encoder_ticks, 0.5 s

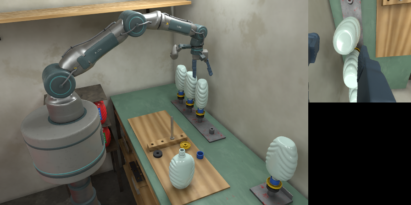R joints -6 56 53 1 70 -62, 757 83 335, 0 1 -100, -93 38 0, 76. Torso joints 357. Base. Camera 103 -1009 867, 29 82 -49, 93 -36 -5
1977,2689,2654,2056,2845,1343,76,357,0,0,2048

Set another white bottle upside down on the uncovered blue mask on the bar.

1979,2729,2646,2060,2818,1360,76,357,0,0,2048
